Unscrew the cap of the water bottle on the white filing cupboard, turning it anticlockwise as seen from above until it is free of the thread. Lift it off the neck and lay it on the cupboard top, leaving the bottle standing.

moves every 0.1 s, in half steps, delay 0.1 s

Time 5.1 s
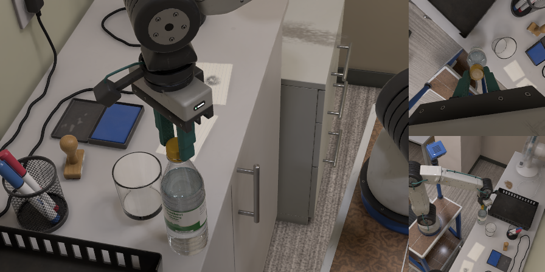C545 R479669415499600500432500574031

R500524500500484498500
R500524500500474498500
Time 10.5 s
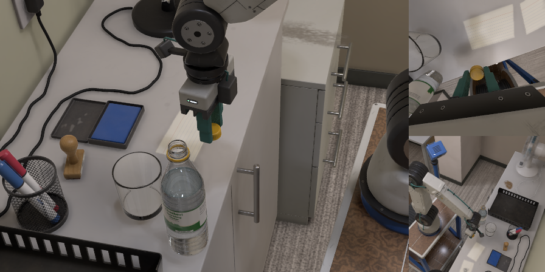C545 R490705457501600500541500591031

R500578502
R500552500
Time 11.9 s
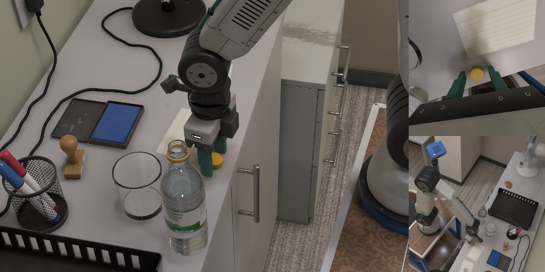C545 R490722458500600500541500591050

R500458500
R500434500
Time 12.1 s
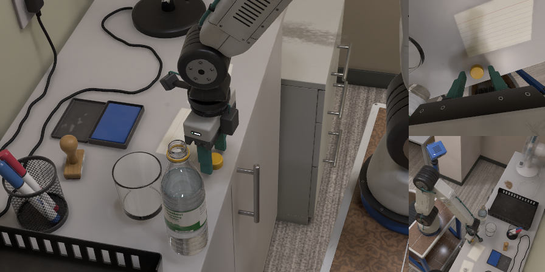C545 R490719458500600500541500591050

R500420500
R502420500
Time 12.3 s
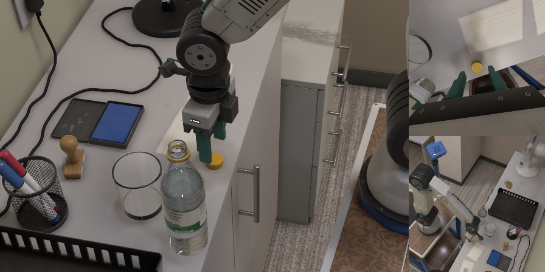C545 R490711458500600500541500591050

R500432500
R500452500
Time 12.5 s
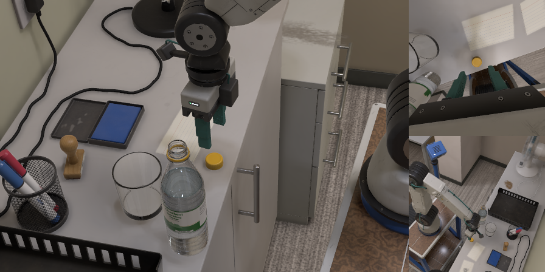C545 R490702458500600500541500591050

R500470500
R500486500
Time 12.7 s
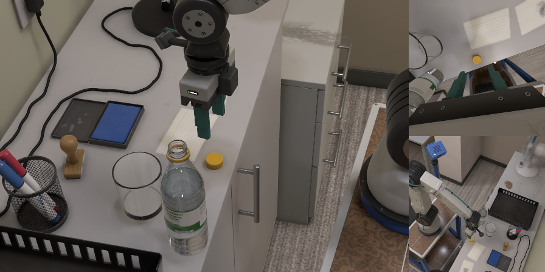C545 R490697458500600500541500591050

hold
hold
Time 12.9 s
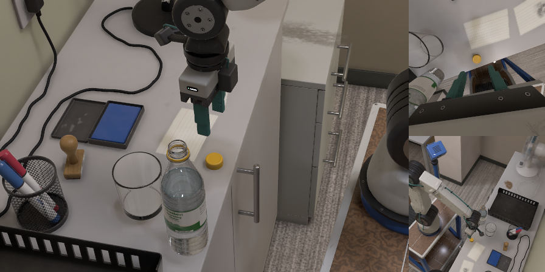C545 R490696458500600500541500591050

hold
hold
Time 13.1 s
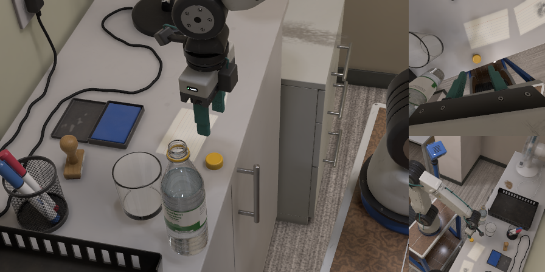C545 R490696458500600500541500591050

hold
hold
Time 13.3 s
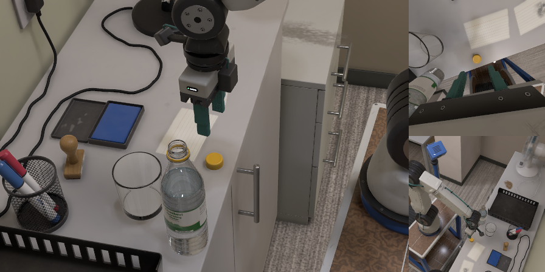C545 R490696458500600500541500591050

hold
hold
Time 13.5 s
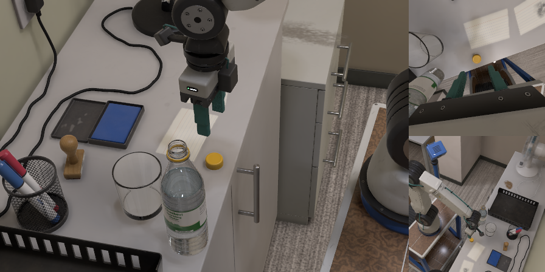C545 R490696458500600500541500591050

done
